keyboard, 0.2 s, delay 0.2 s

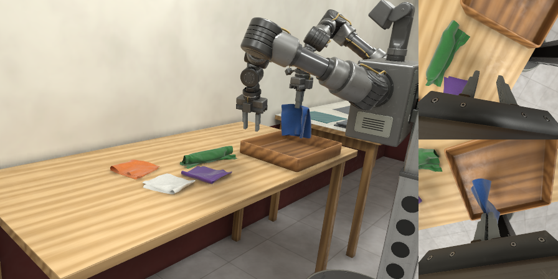R 403 295 1617, 0 100 0, 69 0 72, 3. L 190 363 1451, 10 98 18, 86 0 -52, 39. Base. Camera 1346, 2 28 96, 100 -7 0

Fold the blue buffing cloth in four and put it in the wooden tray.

R> x3 L> a1
